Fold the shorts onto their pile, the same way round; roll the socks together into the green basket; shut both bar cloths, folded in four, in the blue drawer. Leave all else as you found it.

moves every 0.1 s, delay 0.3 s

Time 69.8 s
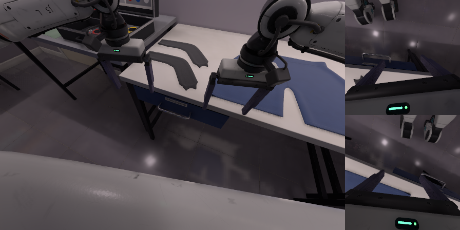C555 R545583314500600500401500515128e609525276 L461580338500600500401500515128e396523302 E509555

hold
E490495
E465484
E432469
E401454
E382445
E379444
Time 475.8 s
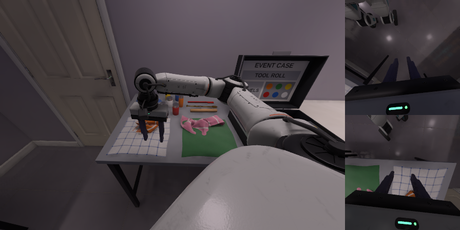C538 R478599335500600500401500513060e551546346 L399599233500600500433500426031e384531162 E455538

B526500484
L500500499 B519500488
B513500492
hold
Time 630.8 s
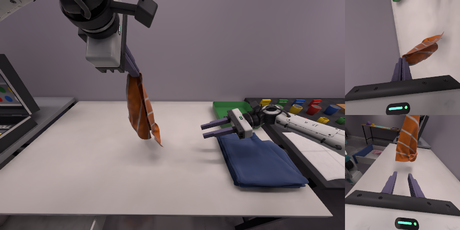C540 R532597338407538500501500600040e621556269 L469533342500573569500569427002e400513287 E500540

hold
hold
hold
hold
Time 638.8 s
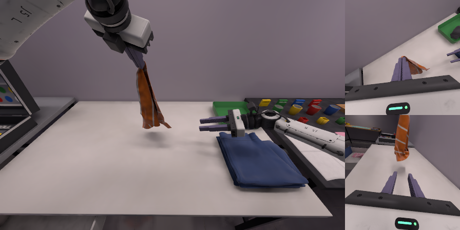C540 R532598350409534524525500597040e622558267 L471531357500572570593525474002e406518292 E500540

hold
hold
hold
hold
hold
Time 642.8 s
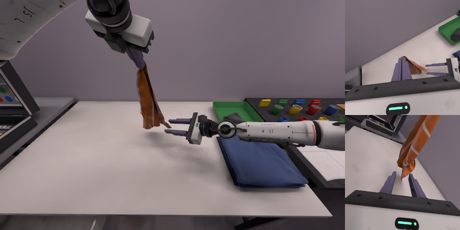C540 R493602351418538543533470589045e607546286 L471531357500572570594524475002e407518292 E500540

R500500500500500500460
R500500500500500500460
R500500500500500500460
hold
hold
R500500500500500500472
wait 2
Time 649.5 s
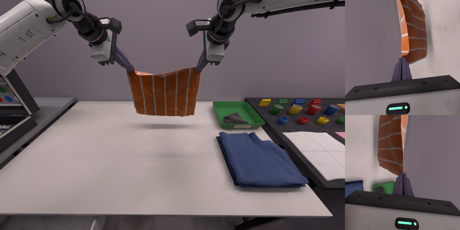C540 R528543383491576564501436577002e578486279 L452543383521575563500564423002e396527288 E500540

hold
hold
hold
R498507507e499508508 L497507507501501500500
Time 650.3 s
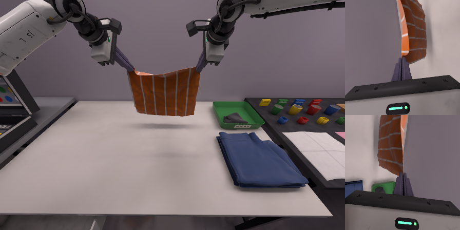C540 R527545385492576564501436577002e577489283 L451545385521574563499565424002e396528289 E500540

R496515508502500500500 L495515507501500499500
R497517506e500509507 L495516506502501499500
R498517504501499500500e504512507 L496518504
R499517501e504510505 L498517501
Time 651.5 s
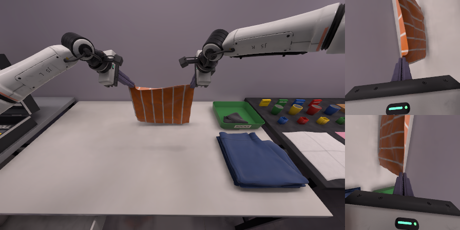C540 R524567387491577564500436577002e579500289 L447567388524575562500564423002e391539286 E500540

R500516483496500500500 L500516482496500500500
R500516481496500500500 L500516480496500500500
R500516480496500500500 L500516479495500500500
R500515479495499500500 L500516479495500500500
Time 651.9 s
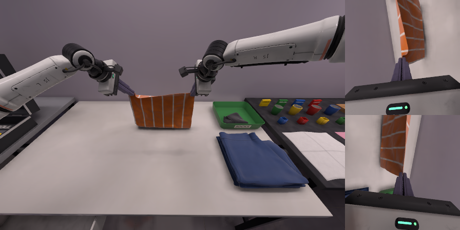C540 R524575379492581559500441581002e583502289 L447575380525578557499559419002e387542282 E500540

R500515478495499500500 L500515479496500500500
R500515477496500500500 L499515478496500500500
R500515478496500500500 L500515477495501500500
R500515478495500500500 L500516477495501500500
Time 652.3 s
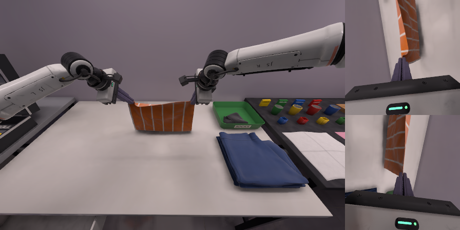C540 R524581371492584554500445584002e585502289 L447581372524581553500555416002e384543279 E500540

R500516477495500500500 L500516478496500500500
R501516477495500500500 L499516478496500500500
R501516477495500500500 L500516477495500500500
R500516478495500500500e507509502 L500516477495500501500
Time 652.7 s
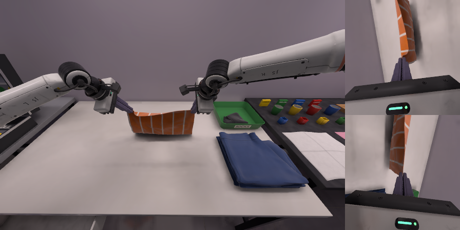C540 R524588362491587549500451587002e587503288 L447588362525584548499549413002e381545275 E500540

R499516478495500500500e507510502 L500516478495500501500
R500515478495500500500 L500515478495500500500
R500515477496500500500 L500514478495500500500
R500515477496500500500 L500514478496500500500
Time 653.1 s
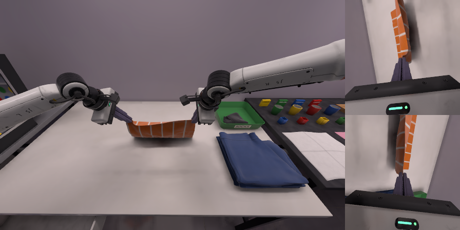C540 R524595352491590543500457590002e590505288 L447595352524587543500544410002e377547271 E500540

R500514478495500500500 L500515478496501500500
R500514479495500500500 L500515478495501500500
R500514478496500500500 L500514478495500500500
R500513478496500500500 L500513478496500500500e495499492
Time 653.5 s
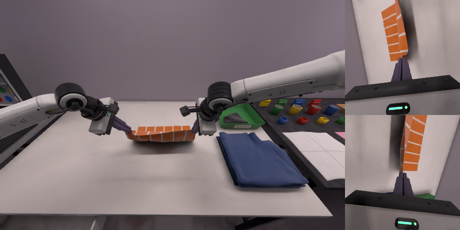C540 R524602342491592538500462593002e591507288 L447602342524590537500538408002e375548268 E500540

R500512479496500500500 L500512479496500500500e495499492
R500512479496500500500 L500511479496500500500e495500492
R500512479496500500500 L499512479496500500500
R500511480496500500500 L500511480496500500500
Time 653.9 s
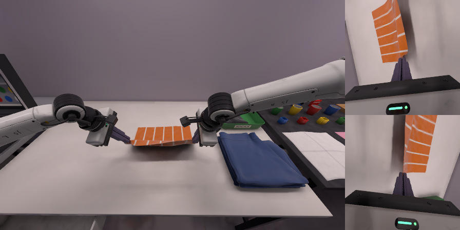C540 R524608331491595531500469595002e592509289 L447609331524592531499532405002e372549263 E500540

R500510480497500500500 L500511480496500500500
R500510481497500500500 L499511481496500500500
R500510481497500500500e505511502 L500510481497500500500
R500510481496500500500e506513502 L500509481497500500500
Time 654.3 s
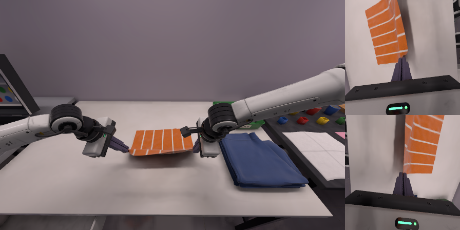C540 R524613322491596526500474596002e593510289 L447613322524594526500527404002e370550259 E500540

R500509482497500500500 L500509481497500500500
R500509482497500500500 L500509482497500500500
R500508482497500500500 L500508482497500500500
R500508482497500500500 L500508482497501500500
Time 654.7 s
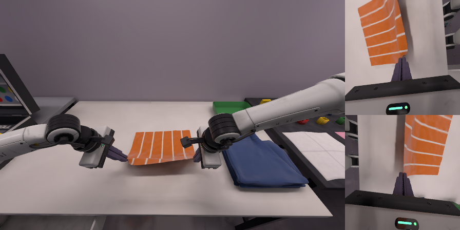C540 R524617315491597523500477597002e594514290 L447617315524595522500523403002e369550257 E500540

R500508482497500500500 L500508483497500500500
R500508483 L500508483497500500500
R500507483498500500500 L499508483497500500500
R500507483497500500500 L500507483
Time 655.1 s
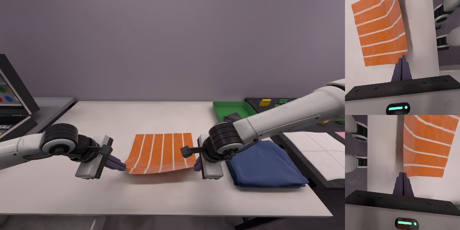C540 R524621307491598519500481598002e594516290 L447621307524595518499519402002e368550254 E500540

R500507484497500500500 L500506484498500500500
R500504490 L500504490
hold
hold
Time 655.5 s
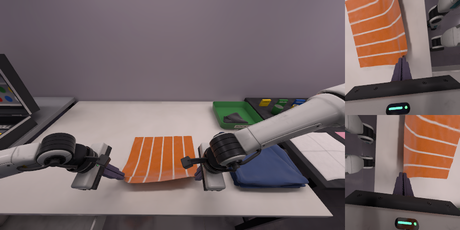C540 R524624298491599515500485599002e594519291 L447625298524596515500515401002e366550250 E500540

L500500500
hold
R500497503 L500497503
R500492508 L500492507
R500489512e499491497 L500489511
R500488513e501489496 L500489512
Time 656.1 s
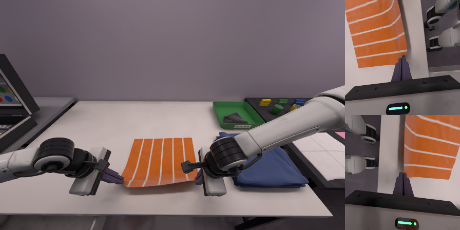C540 R524625297491599514500486599002e594519292 L447625297524596514500514401002e366550250 E500540

R500489513 L500490512
R500490514 L500491512
R500491515 L501491514
R500491517 L501492515
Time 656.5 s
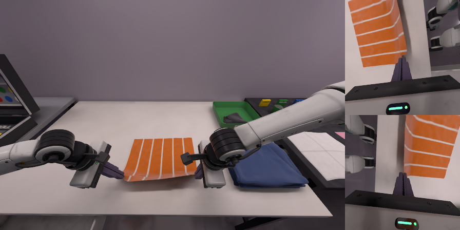C540 R524620302491599514500486599002e595515290 L447621302524596514500514401002e367550252 E500540

R500491518 L500493515e504496510
R500492518 L500493517
R500493520 L500493519
R499493522 L500494520
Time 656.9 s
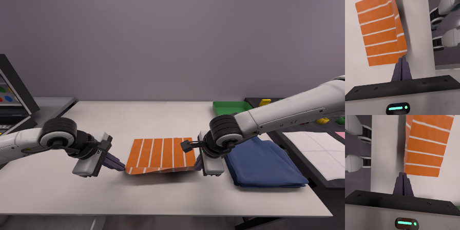C540 R524617308491599514500486599002e595514289 L447617307524596514500514401002e369550255 E500540

R499494522 L500495521
R500495522 L501496521
R500498523 L501498521
R500500524e492502505 L500500521
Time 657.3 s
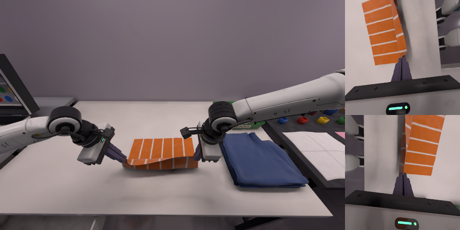C540 R524613317491599514500486599002e595514289 L447614315524596513500514401002e371549260 E500540

R500503524499500500500 L500503521499500500500
R500506523 L500506522
R500509523 L500508522
R500510523500500500500 L500509520
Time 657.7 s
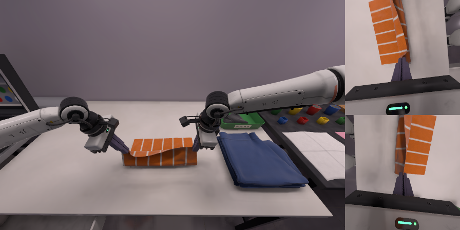C540 R524612327492599514500486599002e593515291 L447613324524596513500514401002e374550266 E500540

R500511521 L500510519500500500500
R500511519500500500500 L500511518
R500511518 L500511516
R500512516500500500500 L501511514500500500500
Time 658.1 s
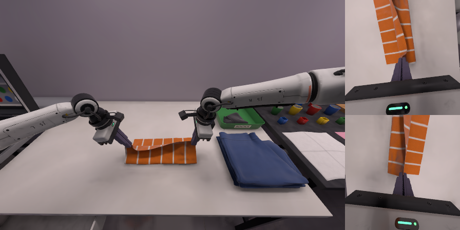C540 R524616337492599512500488599002e589520294 L447617334524596512499513401002e378552271 E500540

R500513514 L500511513499500500500
R500513513500500500500 L500512513
R500514513 L500513512
R500515512499500500500 L500513510
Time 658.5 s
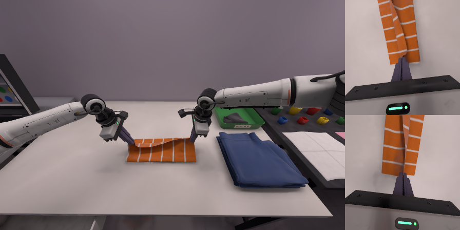C540 R524621345492599512500488599002e586525296 L447622341525596512499512401002e383554276 E500540

R500515510 L500513510
R500515509 L500514510
R500515509 L500514508499500500500
R500515508 L500514507
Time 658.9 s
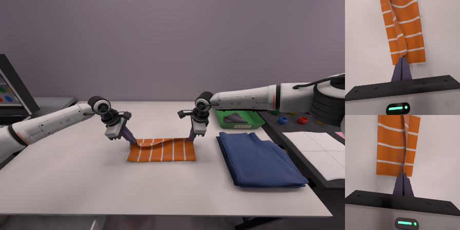C540 R524627351492599511500489599002e582530299 L447627346525596511499511401002e386556279 E500540

R500512506 L501510505
L500505502
hold
hold
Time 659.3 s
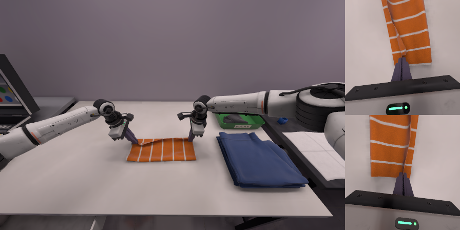C540 R524634354492599511500489599002e579536300 L447633350525596510499510401002e390559281 E500540

R500500500499500500500
hold
hold
hold
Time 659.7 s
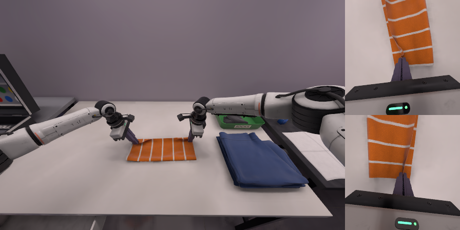C540 R524635355492599511500489599002e578537300 L447635350525596510499510401002e390560281 E500540

R501499502500500500540 L500499502500500500540
R501499504500500500540 L500499505500500500540
R500498506500500500540 L500498507500500500540
R500497508500500500540 L500497508500500500538
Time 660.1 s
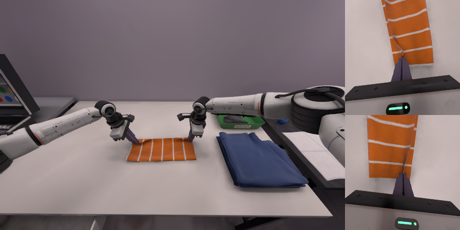C540 R524635355492599510500490599002e578537300 L447635351525596510499510401002e390560281 E500540

R500497509500500500537 L500496509
R499497508 L500496509
R499497507 L501496508
R500496506 L501495506
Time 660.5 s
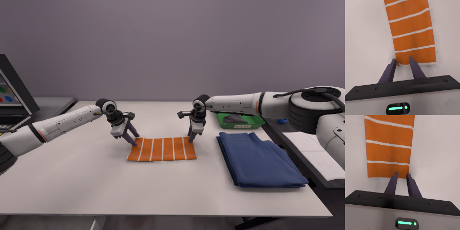C540 R524634358492599510500490599040e577538300 L447634354525596510499510401046e392559283 E500540

R501491504 L500491504
R500484504 L500485503
R500478503 L500478502
R500476501 L500476500
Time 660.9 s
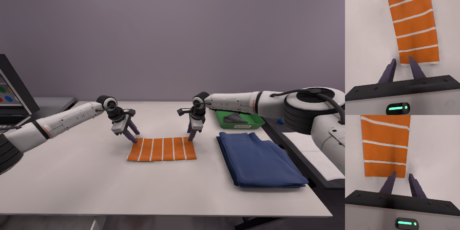C540 R524633361492599510500490599045e575538301 L447632357525596510499510401046e394559285 E500540

R500484500 L500484499
R500495499
R500500500
hold
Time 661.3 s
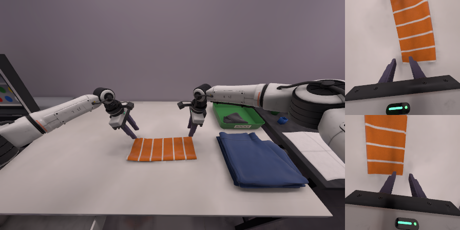C540 R524623362492599511500489599045e576534300 L448623357525596510499511401046e394555285 E500540

hold
hold
R503491498499498499500e500491499 L499499499500504501490
R507483497499496497500 L499498498501508503500
R509479496499496497500 L499497497501509503500
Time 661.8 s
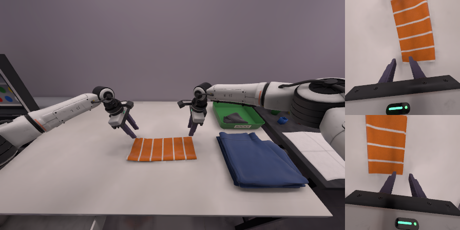C540 R524623362492599510500490599045e576533300 L447622357525596510499511401046e393555285 E500540

R510480495499496497500 L498498497501509503500
R510481494499495496500 L498498497501510503500
R511483494499495496500 L498498497501510503500
R512485493498495497500 L498498497501511503500
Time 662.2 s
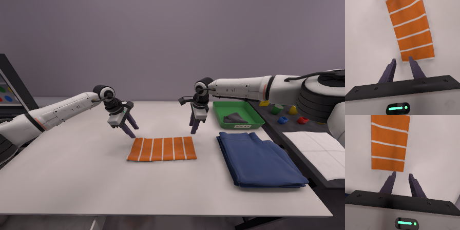C540 R527617361494599509495491599045e577528300 L447621356523597509490511401046e394554286 E500540

R513487493498495498500 L499498497501511503500
R515489492498494499500 L499498497501511503500
R517489490499494499500 L498499496501511503500
R519489488499494500500 L498499495501512504500
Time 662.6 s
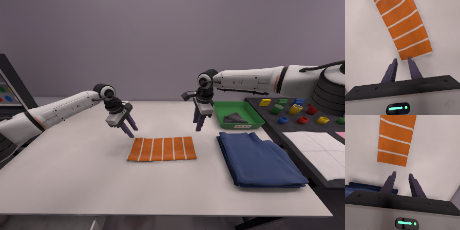C540 R531609358499600507487493599045e580523298 L446620355519598507474512404036e394553286 E500540

R521490487498493500500 L498499495501513504500
R523490487498493499500 L499499496501513504500
R524491486498493499500 L499499496501513503500
R526492484498493500500 L499500496501513503500
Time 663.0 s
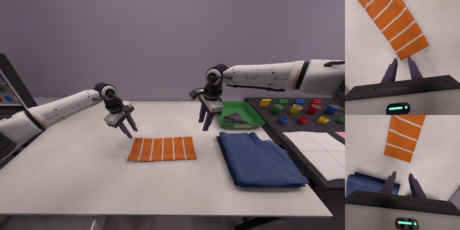C540 R539604354499600506478494597045e588520295 L445620353515599506457512411036e394552286 E500540

R527493483498492500500 L498501495500514503500
R527493483498492500500e522494484 L499501495500514503500
R526494483498493499500 L499501495500514502500
R525496483498493499500 L499501494500514502500
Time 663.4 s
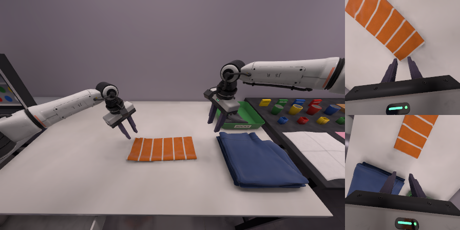C540 R551599346499600503466497594045e601518287 L445619351511599504437510423036e394551287 E500540

R525498483498493499500 L499501494500514503500
R525498484499493500500 L499502495500514503500
R524498484499493500500 L499502495499513502500
R522498483499494500500 L499502495499513502500
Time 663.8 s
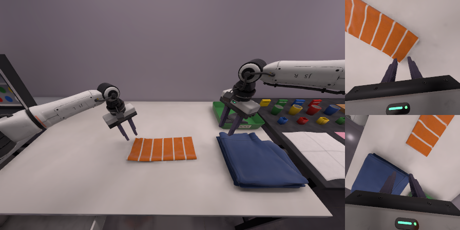C540 R561598340500600501457499590045e608517282 L445620349509600503423508437036e394551287 E500540

R521498484500494500500 L499503495500513502500
R521499485500494500500 L500503495500513502500
R521499485499494499500 L499503495500512502500
R520499485499494499500 L499503496500511502500
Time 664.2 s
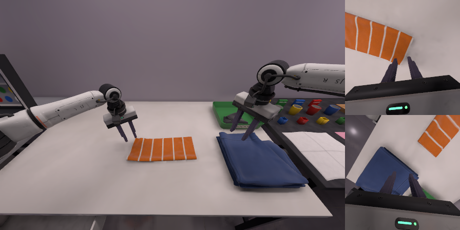C540 R573597332499600500446499584045e619519271 L444621347505600500410504456036e395550287 E500540

R519499485500495500500 L499503496500511502500
R518500485500495500500 L500504496500511502500
R518500486499495500500 L500505496500511502500
R517500487499495500500 L500510497500510501500
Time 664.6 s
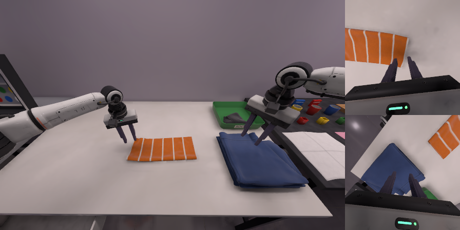C540 R581596326500600500440500580045e623520265 L444622345502600500404502471036e394550287 E500540

R516499487500495500500 L500515497500510500500
R516499487500496499500 L500519497500510500500
R515500488500496499500 L499519497500509500500
R509501493 L499512498500505500500
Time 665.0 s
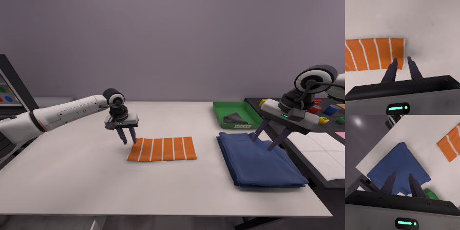C540 R589596319499600500433500574045e630524254 L444626343500600500401500490036e394552287 E500540

L500504500
hold
hold
hold
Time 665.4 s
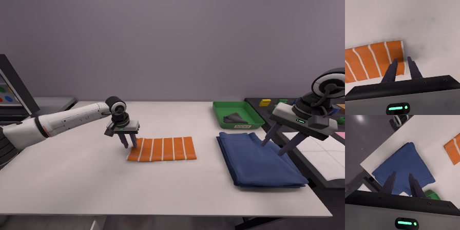C540 R594596315500600500430500571045e632527250 L443632342500600500400500500036e395554286 E500540

L500502500
L500504500
L500506500
L500506500
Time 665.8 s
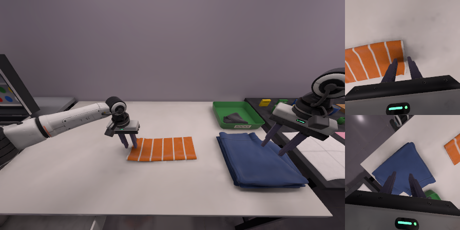C540 R594596315500600500430500571045e632526250 L443633342500600500400500500036e395554286 E500540

L500506500
L500506500
L500505500
L500504500
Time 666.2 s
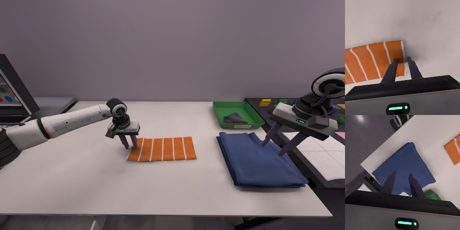C540 R594596315500600500430500571045e632526250 L443635342500600500400500500036e395555286 E500540

L500504500
L500504500
L500503500
L500503500
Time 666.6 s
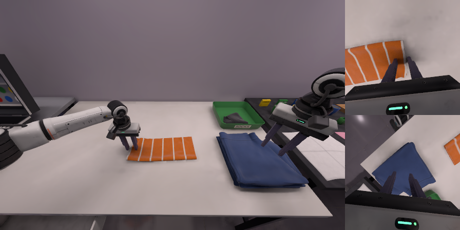C540 R594596315500600500430500571045e632526250 L443637342500600500400500500036e395556286 E500540

hold
hold
hold
hold
L500503500
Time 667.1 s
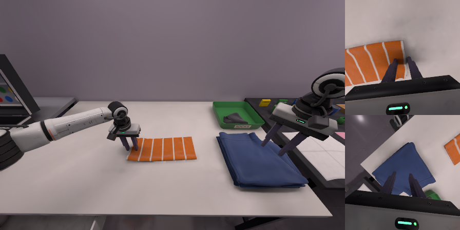C540 R594596315500600500430500571045e632526250 L443638342500600500400500500036e396557286 E500540

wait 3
L499503500500500500488
hold
L500502499
hold
hold
L499502500
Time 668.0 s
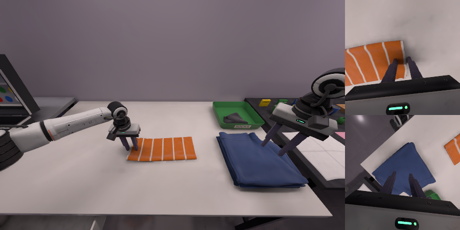C540 R594596315500600500430500571045e632526250 L443638342500600500400500500036e395557286 E500540

L499503500
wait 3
L499503500500500501490
L499503500500500501490
L499503500500500501490
hold
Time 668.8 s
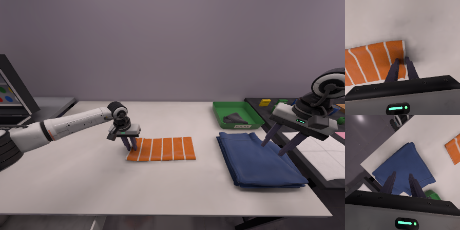C540 R594596315500600500430500571045e632526250 L444638342501600500400501500024e395557286 E500540

hold
L498504499499500500497
hold
hold
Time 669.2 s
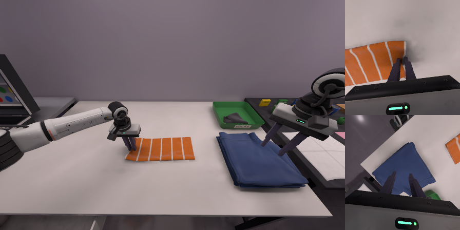C540 R594596315500600500430500571045e632526250 L444638342500600500400500500015e395557286 E500540

L498503499
hold
hold
L499504500
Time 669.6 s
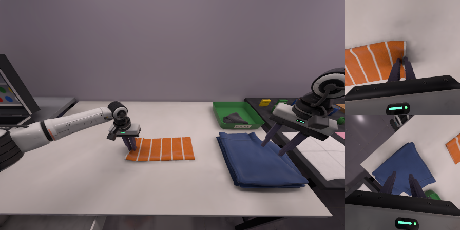C540 R594596315500600500430500571045e632526250 L444638342501600500400501500015e395557286 E500540

hold
hold
hold
L498503499
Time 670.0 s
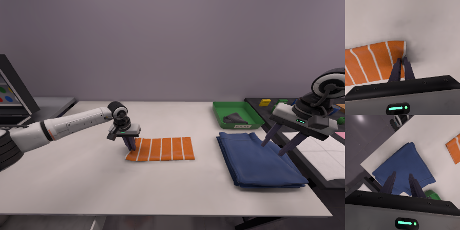C540 R594596315500600500430500571045e632526250 L444638342500600500400500500012e396557286 E500540

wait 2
L499503500500500501494
L499503500500500501494
L499504500500500500494
hold
L498503499
